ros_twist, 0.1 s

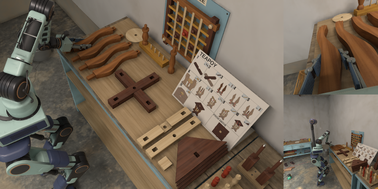R 475 416 34, 86 12 -50, 14 -99 0, 55. Base. Camera 139 -860 1247, 30 51 -81, 87 -49 1

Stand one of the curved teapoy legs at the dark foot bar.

twist: {linear: {x: 0.000, y: -0.001, z: 0.050}, angular: {x: 0.00, y: 0.00, z: 0.00}}
gripper: {position: 0.046}
cmd_vel: {linear: {x: 0.000, y: 0.000}, angular: {z: 0.00}}
